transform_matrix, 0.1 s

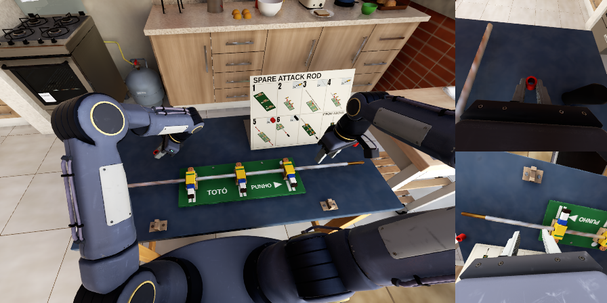R 362 -386 126, 5 2 -100, -26 97 0, 46. L 517 206 44, 1 70 -72, 100 -2 0, 21. Base. Camera 46 -11 637, 59 -8 -80, -13 -99 0
right matrix: -0.965 -0.258 0.050 0.362 -0.257 0.966 0.015 -0.386 -0.052 0.002 -0.999 0.126; gripper: 0.046
left matrix: 0.016 1.000 0.013 0.517 0.717 -0.021 0.696 0.206 0.696 -0.002 -0.718 0.044; gripper: 0.021
base: 0.000 0.000 0.000

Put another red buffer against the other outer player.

right matrix: -0.875 -0.477 -0.079 0.379 -0.474 0.879 -0.049 -0.425 0.093 -0.006 -0.996 0.111
left matrix: 0.016 1.000 -0.002 0.503 0.851 -0.013 0.525 0.246 0.525 -0.010 -0.851 0.054; gripper: 0.000
